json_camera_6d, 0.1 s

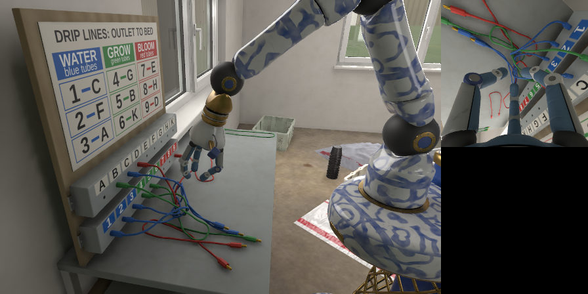R -64 64 723, -31 84 45, -89 -42 17, 28, tips 0 -22 147, 19 11 147, -19 11 147. Base. Camera 529, 0 -92 -40
{"arm": {"position": [-0.064, 0.064, 0.723], "rotation": [-0.335, 0.344, -0.877, -0.889, -0.424, 0.173], "gripper": 0.028, "thumb": [0.000, -0.022, 0.147], "index": [0.019, 0.011, 0.147], "middle": [-0.019, 0.011, 0.147]}, "base": [0.000, 0.000, 0.000]}

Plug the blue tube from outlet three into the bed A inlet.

{"arm": {"position": [-0.048, 0.074, 0.726], "rotation": [-0.608, 0.200, -0.768, -0.742, -0.488, 0.461], "gripper": 0.028, "thumb": [0.000, -0.022, 0.147], "index": [0.019, 0.011, 0.147], "middle": [-0.019, 0.011, 0.147]}, "base": [0.000, 0.000, 0.000]}
